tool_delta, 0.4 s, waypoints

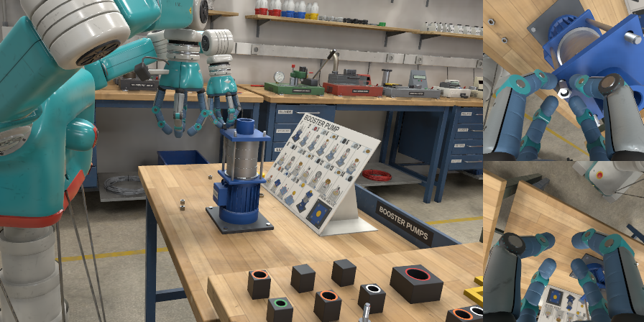R -105 171 801, -1 100 0, -3 0 100, 28, tips 0 -21 123, 21 0 123, 0 21 123, -20 0 123. L -29 224 1169, 16 98 -8, 87 -10 49, 21, tips 0 17 123, 18 0 123, 0 -17 123, -17 0 123. Base. Camera 498, 2 27 96, 100 -7 0

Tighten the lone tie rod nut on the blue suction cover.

R500500501500499500501t500500500i501500500m500500500r499500500 L500500501500503404490t500495500i494500500m500506500r505500500
